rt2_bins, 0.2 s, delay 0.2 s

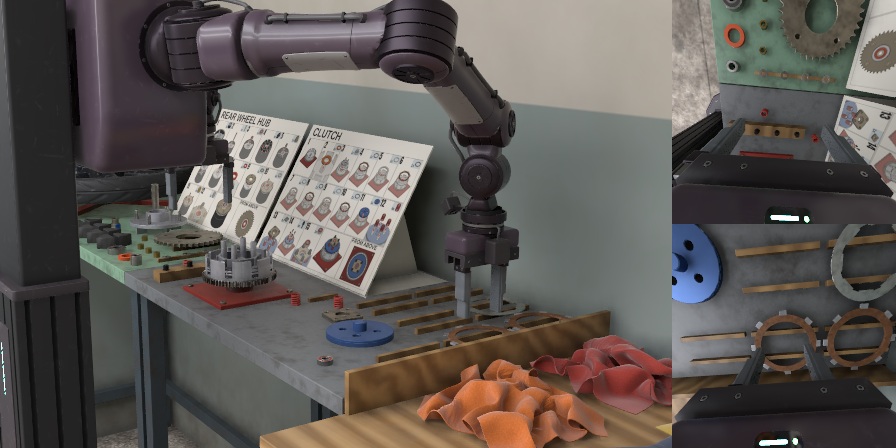R 468 -350 60, 0 1 -100, 100 1 0, 56. L 322 335 134, 0 0 -100, 100 1 0, 110. Base. Camera -521 -1466 508, 53 82 -21, 84 -54 0

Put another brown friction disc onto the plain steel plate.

0 128 128 128 128 128 128 125 128 128 128 128 128 128 0 128 128 128
